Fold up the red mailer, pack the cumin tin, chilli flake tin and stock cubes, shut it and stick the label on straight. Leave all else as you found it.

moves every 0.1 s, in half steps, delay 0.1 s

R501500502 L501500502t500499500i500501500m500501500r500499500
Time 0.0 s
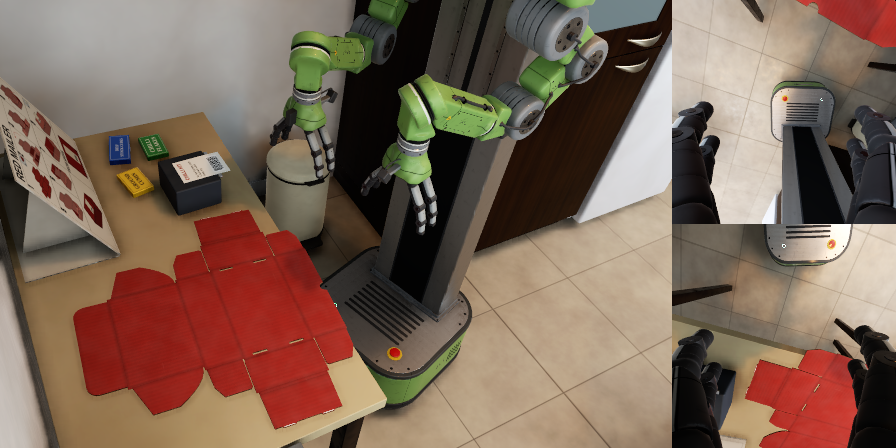C544 R505727534500600500574500433126t518426647i518574647m482574647r482426647e541687598 L556719489500600500426500567126t518574647i518426647m482426647r482574647e614683531

R471506496503482514500t500506500i500494500m500494500r500506500 L511524481491506491500t500494500i500506500m500506500r500494500
R428516489506454535500t500512500i500489500m500489500r500511500 L526564449477516476500t500488500i500512500m500512500r500488500
R397518482513436549500t500511500i500489500m500489500r500511500 L531582424467524465500t500489500i500511500m500511500r500488500
R383512476519430555500t500509499i500489499m500489499r500510499e495512489 L531578411462528463500t500491500i500511500m500511500r500489500e490534494
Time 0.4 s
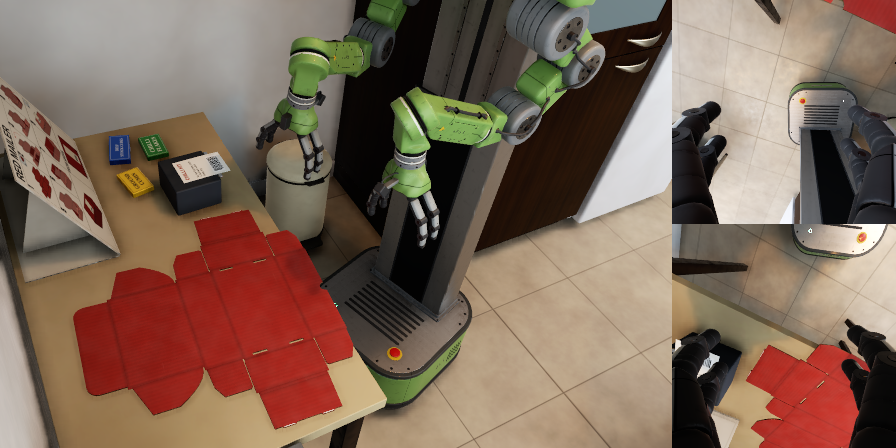C544 R494729533484599502586515450114t518435647i518565647m482565647r482435647e540689597 L559727481511599489432515572113t518565647i518435647m482435647r482565647e613686531

R383500471524428557500t500506500i500489500m500489500r500511500e493518486 L524562401455530464500t500494500i500511500m500511500r500489500e497514499
R388490469528430560500t500505500i500489500m500489500r500511500 L519546394452532466500t500495500i500511500m500511500r500489500
R395480468532434560500t500505500i500488500m500488500r500512500 L508528391449534470500t500495500i500511500m500511500r500489500
R403472466537436560500t500507500i500489500m500489500r500511500 L498510392446538473500t500493500i500511500m500511500r500489500
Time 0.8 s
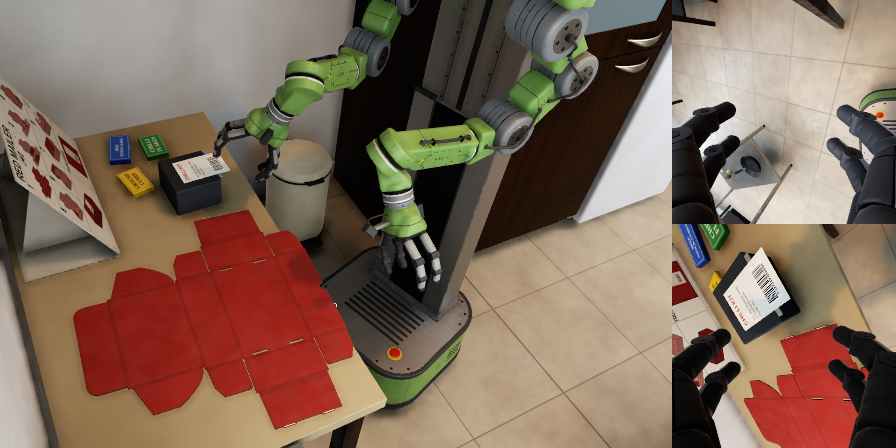C544 R468729526445584501584555503092t518444647i518552647m482552647r482448647e538693593 L565740458530584456458553573092t518556647i518448647m482448647r482551647e610692529

R411466460541436560500t500508500i500489500m500489500r500511500 L483492394446540473500t500492500i500511500m500511500r500489500
R420460455543438559500t500509500i500488500m500488500r500512500 L471478401447542475500t500492500i500512500m500512500r500488500
R429454452546442560500t500509500i500488500m500488500r500512500 L455464409447544479500t500491500i500512500m500512500r500488500
R441454449548444561500t500509500i500488500m500488500r500512500 L442456419450546480500t500491500i500512500m500512500r500488500
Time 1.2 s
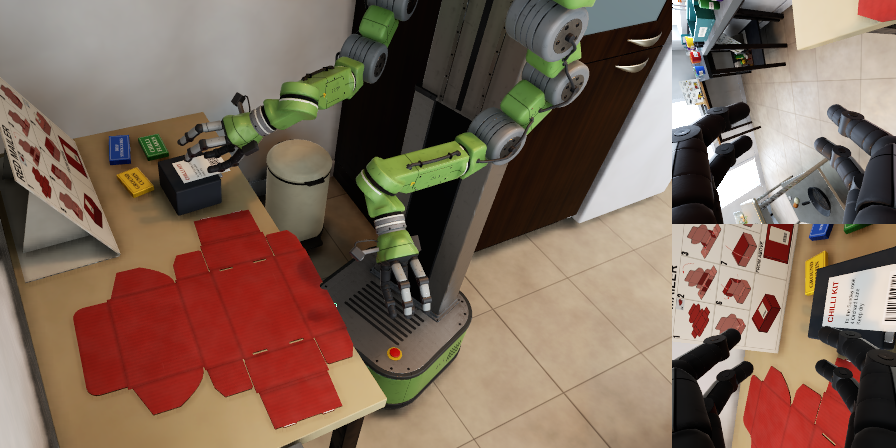C544 R449721517417555491543573554068t518454647i518538647m482538647r482462647e537696590 L560737435526555421490583555069t518547647i518462647m482462647r482538647e608698527

R455454446551446562500t500508500i500488500m500488500r500512500 L431450434452548479500t500491500i500512500m500512500r500488500
R468456444552450559500t500511500i500495500m500495500r500505500 L423446444453550481500t500489500i500506500m500506500r500494500
R480458443554452558500t500512500i500494500m500494500r500506500 L414446458457552481500t500488500i500506500m500506500r500494500
R490460436555452562500t500512500r500504500 L407446470459554480500t500488500
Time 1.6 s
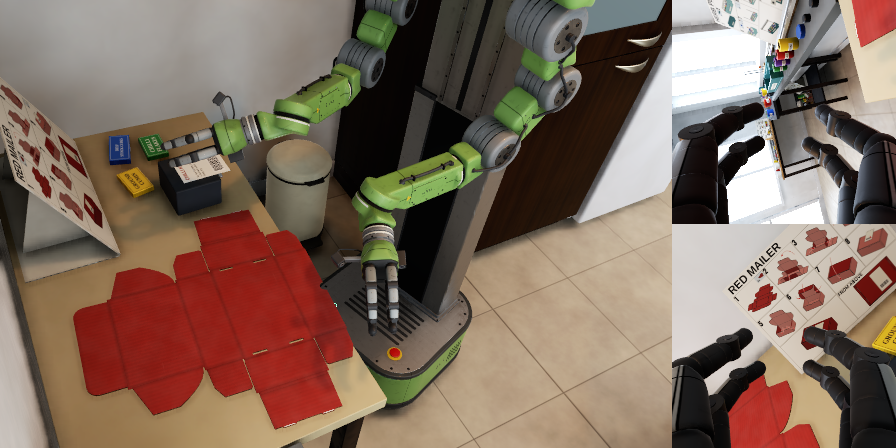C544 R439710504407524473489552585045t518466647i518527647m482527647r482473647e536698589 L544725420502523403517596523044t518534647i518473647m482473647r482526647e606702526

R502466432559452564500t500503499i500493498m500493498r500507498 L401450485462556478500t500496499i500508498m500508498r500492498
R512474429560452566500t500511497i500481494m500481494r500519494 L397456495467558478500t500489496i500520493m500520493r500481493
R522482433559454564500t500502500i500499500m500499500r500501500 L399466508472558476500t500497499i500502499m500502499r500498499
R530492434560456562500t500509498i500492498m500492498r500508498 L402476518475558472500t500491498i500507498m500507498r500493498
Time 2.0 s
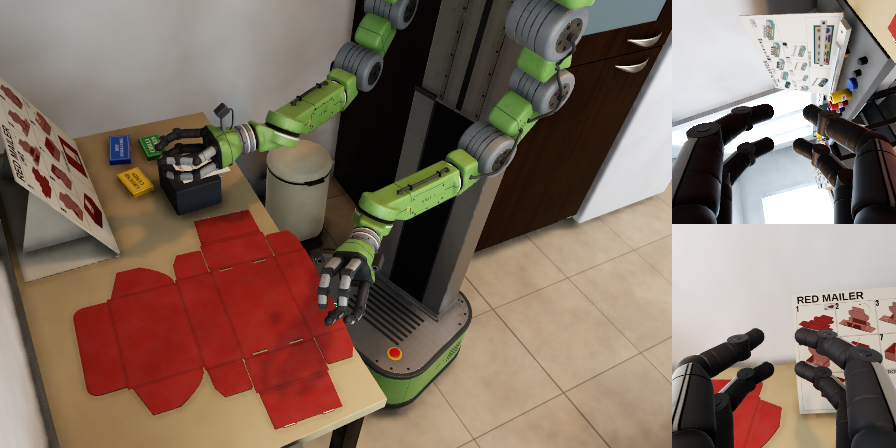C544 R440703489415500447447498585021t518477645i518514644m482514644r482485644e534700587 L521715417465501406535593488019t518522645i518487643m482487643r482513643e604704523

R535500440558458563500t500499502i500509503m500509503r500491503 L408486526479556470500t500502502i500490504m500490504r500510504
R539510443558458563500t500499501i500507502m500507502 L413498532482554469500
R541520448558458563500 L421508535485552465500i500492502m500492502
R542528454558456563500 L430518535488550462500
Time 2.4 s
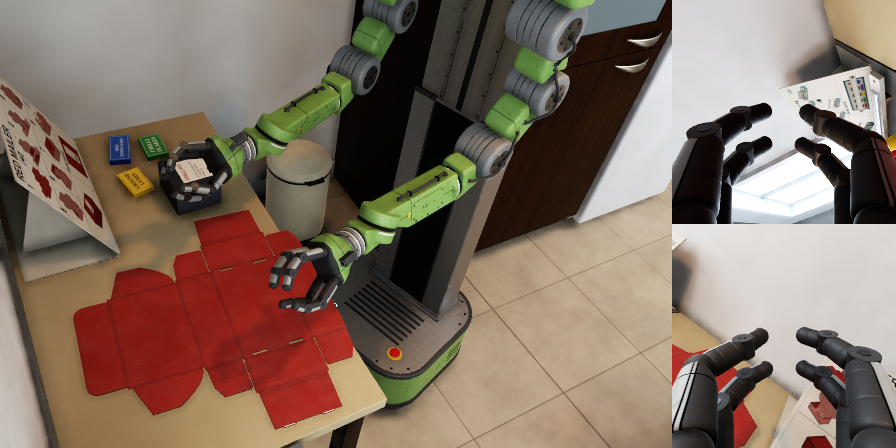C544 R448704475437495423440440553027t518478646i518521646m482521646r482479646e533701586 L501714423432501426544580460026t518522646i518479647m482479647r482521647e601703520

R539538463560456562500e491516496 L444526532491548460500e475436468
R537544471561458564500 L457532530496546455500
R530548483558458563500 L470534526497540453500
R521552494559458560500e487506491 L484540521497536450500e472434462
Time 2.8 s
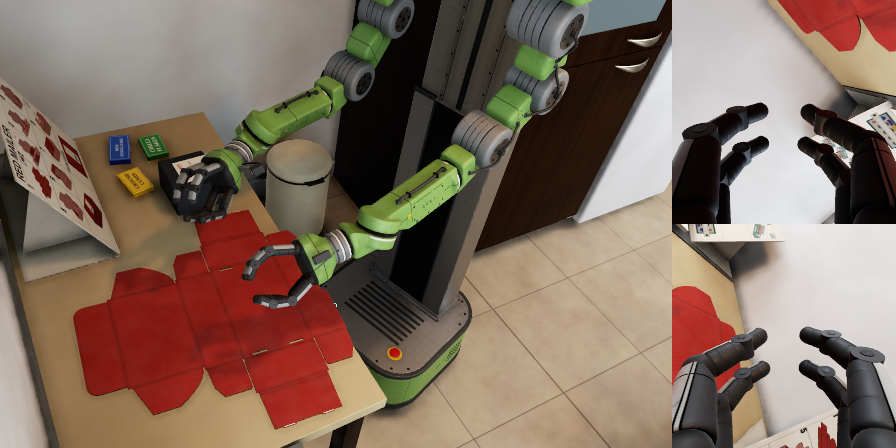C544 R456713466463509408469405504029t518477647i518523647m482523647r482477647e530705584 L489721430415521452550562440029t518523647i518477646m482477646r482522647e596691514

R510550506559458560500 L498536514501532448500e474452466
R499552516562458561500 L510534506502528445500e477470467
R486550529563460558500 L521528498502524445500e475480468
R472542543563462556500 L530518492499520445500e473482469
